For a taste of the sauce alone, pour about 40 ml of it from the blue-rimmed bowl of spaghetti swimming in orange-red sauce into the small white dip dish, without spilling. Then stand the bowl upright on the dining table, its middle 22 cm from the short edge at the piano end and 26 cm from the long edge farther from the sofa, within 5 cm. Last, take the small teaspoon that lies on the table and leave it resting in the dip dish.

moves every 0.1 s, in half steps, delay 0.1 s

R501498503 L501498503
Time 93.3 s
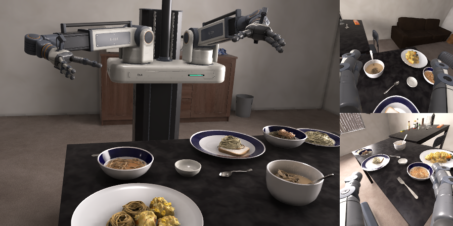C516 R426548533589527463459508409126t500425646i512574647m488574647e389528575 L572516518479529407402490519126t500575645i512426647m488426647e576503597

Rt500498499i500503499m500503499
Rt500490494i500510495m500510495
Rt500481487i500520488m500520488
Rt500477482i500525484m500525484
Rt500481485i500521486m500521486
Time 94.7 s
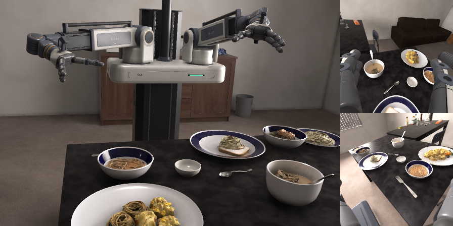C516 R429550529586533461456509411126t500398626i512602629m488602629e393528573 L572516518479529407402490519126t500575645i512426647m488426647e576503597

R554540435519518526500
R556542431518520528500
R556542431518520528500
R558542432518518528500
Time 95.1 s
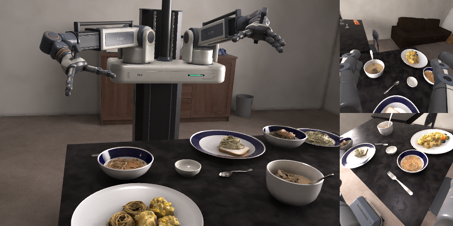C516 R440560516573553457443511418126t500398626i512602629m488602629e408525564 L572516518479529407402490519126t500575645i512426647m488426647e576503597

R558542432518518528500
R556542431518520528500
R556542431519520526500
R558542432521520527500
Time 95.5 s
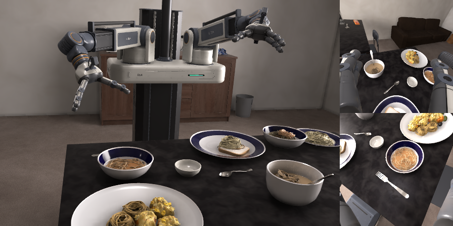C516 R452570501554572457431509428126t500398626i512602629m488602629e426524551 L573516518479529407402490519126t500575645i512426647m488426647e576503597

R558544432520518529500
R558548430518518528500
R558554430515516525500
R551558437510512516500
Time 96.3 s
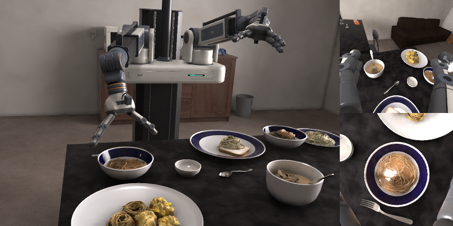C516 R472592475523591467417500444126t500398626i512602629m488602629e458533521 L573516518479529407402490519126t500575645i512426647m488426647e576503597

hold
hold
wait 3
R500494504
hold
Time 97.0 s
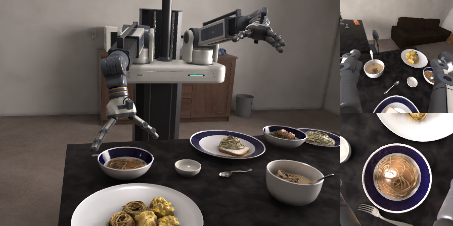C516 R473594474523591466417500444126t500398626i512602629m488602629e459535520 L573516518479529407402490519126t500575645i512426647m488426647e576503597

R498494504
hold
hold
R499506502
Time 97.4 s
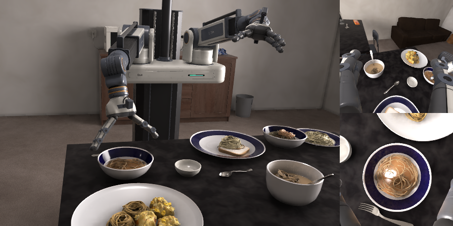C516 R472594474523591466417500444126t500398626i512602629m488602629e459535520 L573516518479529407402490519126t500575645i512426647m488426647e576503597

R497516503
R496530505
R494542504
R494546504
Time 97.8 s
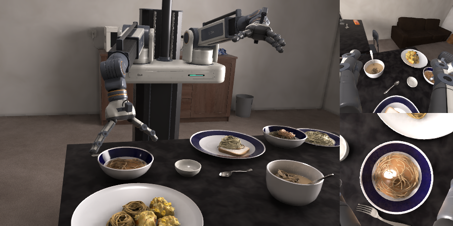C516 R472598475523591466417500444126t500398626i512602629m488602629e458538520 L573516518479529407402490519126t500575645i512426647m488426647e576503597

R497542503
R499530502
R499520502
R499510502
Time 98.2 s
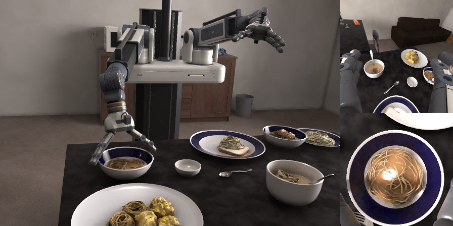C516 R471607475523591466417500444126t500398626i512602629m488602629e458545520 L573516518479529407402490519126t500575645i512426647m488426647e576503597

hold
hold
R501496503
hold
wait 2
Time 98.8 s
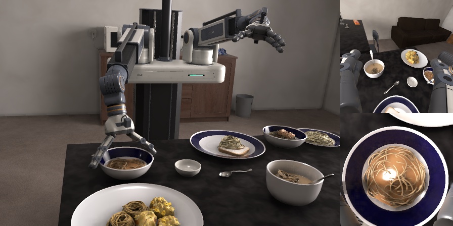C516 R471608475523591466417500444126t500398626i512602629m488602629e458547521 L573516518479529407402490519126t500575645i512426647m488426647e576503597

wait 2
Rt500508507i500490505m500490505
Rt500512510i500487508m500487508
Rt500512510i500488507m500488507
Rt500501500i500490506m500495503
Rt500504503i500501499m500499500
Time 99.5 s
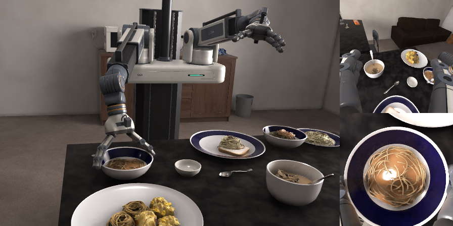C516 R471608475523591466417500444126t500405632i512592635m488593634e458547521 L573516518479529407402490519126t500575645i512426647m488426647e576503597

Rt500512507i500495503m500493504
Rt500522512i500490505m500488507
Rt500524512i500485508m500484509
Ri500484508m500483509
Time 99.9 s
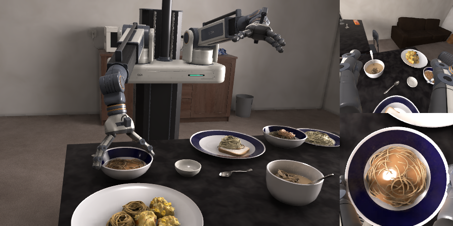C516 R471608475523591466417500444126t500407633i512592635m488593634e458547520 L573516518479529407402490519126t500575645i512426647m488426647e576503597

R502500501t500522511i500483508m500481510
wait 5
Rt500521510i500483508m500480509
hold
hold
R501500503
hold
R503494503
R503486503
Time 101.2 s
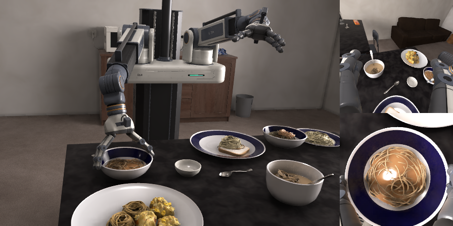C516 R471608475523591466417500444126t500407633i512590636m488591635e457547520 L573516518479529407402490519126t500575645i512426647m488426647e576503597

R507470503499500502500
R513450506500500504500
R525448512502500510500t500522510m500487507
R545458516502500514500t500514506i500490505m500491505
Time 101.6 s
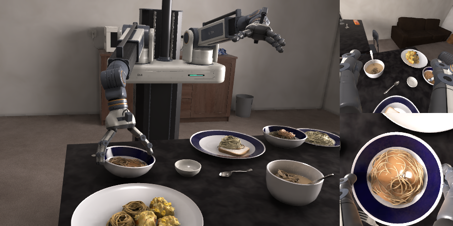C516 R472603475522592466417499444126t500423641i512581641m488580640e459542521 L572516518479529407402490519126t500575645i512426647m488426647e576503597

R556468521502500519500t500490498i500504500m500504501
R548482520503500517500t500485496i500507499m500507499
R525494512i500509497m500507498
Rm500503499
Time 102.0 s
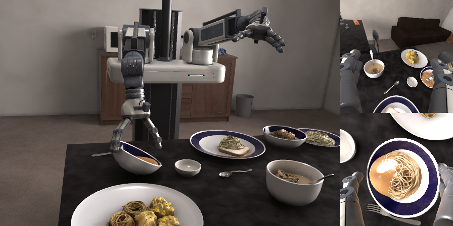C516 R481596478511594468418491444126t500423644i512581642m488583641e472535523 L573516518479529407402490519126t500575645i512426647m488426647e575503597

Ri500501500
Ri500499500m500500501
Ri500498501m500498501
hold
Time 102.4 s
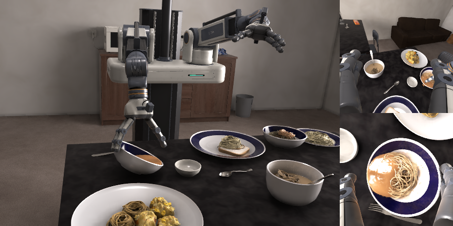C516 R482596479510594468418490444126t500416641i512585641m488587640e473535523 L573516518479529407402490519126t500575645i512426647m488426647e576503597

Rm500496501
Rm500497501
Rm500497501
hold
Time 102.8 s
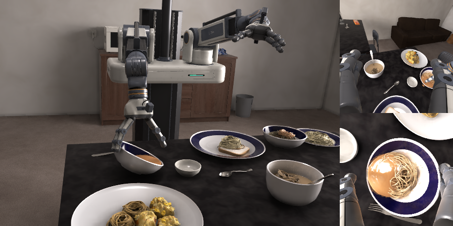C516 R482596479510594468418490444126t500416641i512583641m488584641e473535523 L573516518479529407402490519126t500575645i512426647m488426647e576503597

hold
Rm500498502
hold
hold
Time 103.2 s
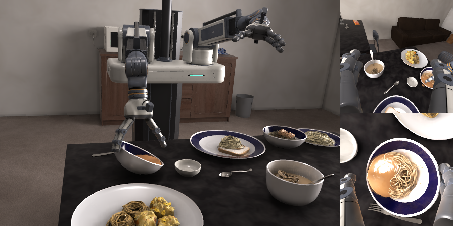C516 R482596479510594468418490444126t500416641i512583641m488583641e473535523 L573516518479529407402490519126t500575645i512426647m488426647e576503597

Rm500497501
hold
Rm500497501
hold
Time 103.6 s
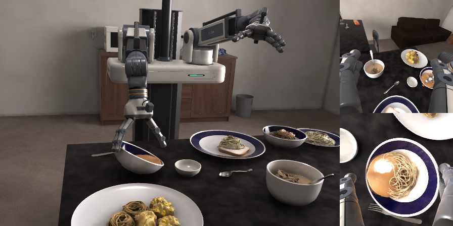C516 R482596479510594468418490444126t500416641i512583641m488583642e473535523 L573516518479529407402490519126t500575645i512426647m488426647e576503597

hold
hold
Rm500498500
hold
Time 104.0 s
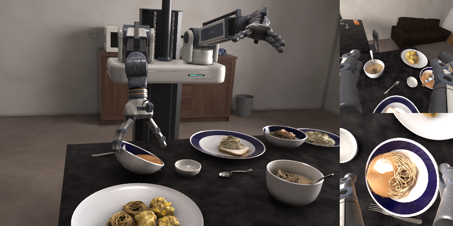C516 R482596479510594468418490444126t500416641i512583641m488582642e473535523 L573516518479529407402490519126t500575645i512426647m488426647e576503597

Rm500499500
hold
Rm500501500
hold
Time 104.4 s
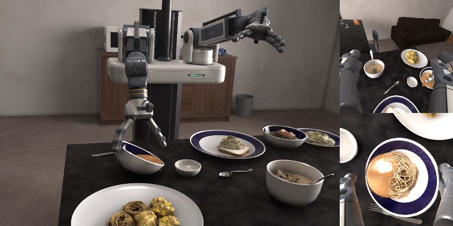C516 R482596479511594468418490444126t500416641i512583641m488581641e473535523 L573516518479529407402490519126t500575645i512426647m488426647e576503597

hold
hold
hold
hold
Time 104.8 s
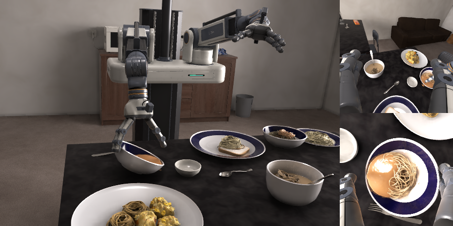C516 R482596479511594468418490444126t500416641i512583641m488583641e473535523 L573516518479529407402490519126t500575645i512426647m488426647e576503597

hold
hold
hold
R497502501t500496497i500504497m500504498
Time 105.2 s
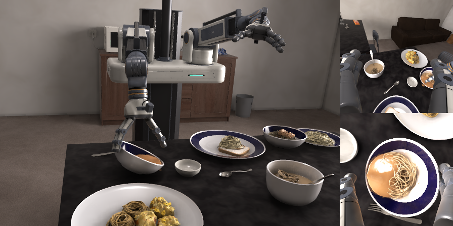C516 R482596479511594468418490444126t500416641i512583641m488583641e473535523 L573516518479529407402490519126t500575645i512426647m488426647e576503597

R496508500499500497500t500488490i500513491m500515490
R493514501498500495500t500483485i500519487m500523483
R493514501498500495500m500519486
R493516501500500496500m500509494
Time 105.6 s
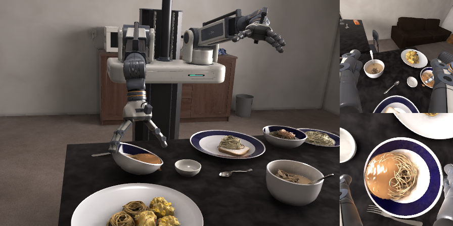C516 R481598479512594468418491444126t500407633i512593635m488594634e472537523 L573516518479529407402490519126t500575645i512426647m488426647e576503597

R492516498500500496500m500503498
R492516498498500495500
R491516500498500495500
R491518500500500496500
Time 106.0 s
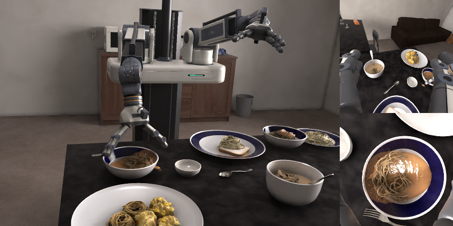C516 R480602478515593467418494444126t500399626i512602629m488603628e469541523 L573516518479529407402490519126t500575645i512426647m488426647e576503597

R491516500498500495500
R492516498498500495500
R493516501498500495500
R493514501500500496500
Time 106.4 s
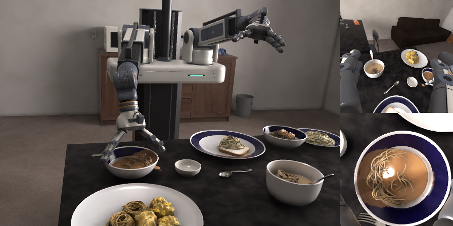C516 R478606478519592467417497444126t500399626i512602629m488602629e466545523 L573516518479529407402490519126t500575645i512426647m488426647e576503597

R493510501500500496500
R496506500500500496500
R496502500500500496500
hold
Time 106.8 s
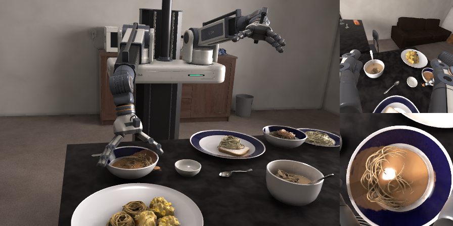C516 R477609477521592466417499444126t500399626i512602629m488603628e463547523 L573516518479529407402490519126t500575645i512426647m488426647e576503597

Rm500498501
hold
hold
hold
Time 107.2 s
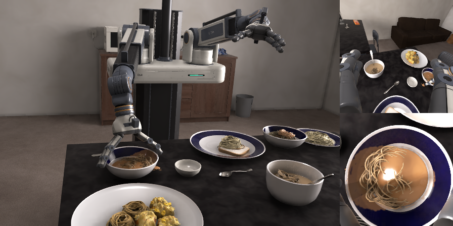C516 R476609477522591466417499444126t500399626i512602629m488601629e462547523 L573516518479529407402490519126t500575645i512426647m488426647e576503597

hold
Rm500501499
hold
Rm500502499
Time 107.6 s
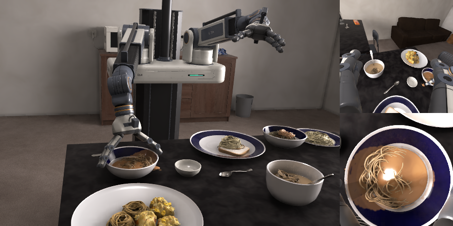C516 R476609477522591466417499444126t500399626i512602629m488601630e462547523 L572516518479529407402490519126t500575645i512426647m488426647e576503597

Rm500502499
Rm500501499
Rm500499501
hold
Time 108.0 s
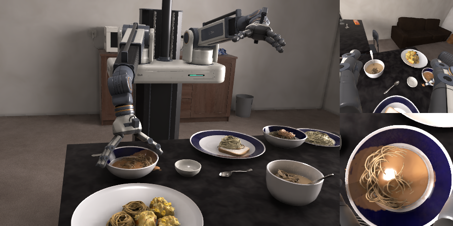C516 R477609477522591466417499444126t500399626i512602629m488604627e463547523 L573516518479529407402490519126t500575645i512426647m488426647e576503597

Rm500498501
R498498499t500508508i500490506
R493498497t500512510i500487508m500498501
R491498496t500512510i500487508
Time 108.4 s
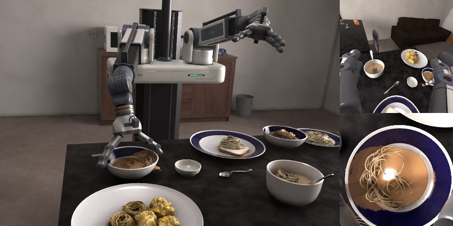C516 R476609477522591466417499444126t500400627i512601630m488602629e462547523 L573516518479529407402490519126t500575645i512426647m488426647e576503597

R493498497t500512509i500501499m500502499
R495498498t500504503i500498502m500496503
Rt500504502i500496502m500494504
Ri500493504m500491506
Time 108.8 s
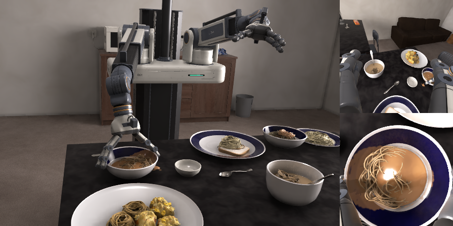C516 R476609477523591467417500444126t500408634i512596633m488602629e461547522 L573516518479529407402490519126t500575645i512426647m488426647e576503597

Rt500505503i500491505
Rt500506504i500494504m500495503
Rm500497503
Rt500508505i500494504m500497502
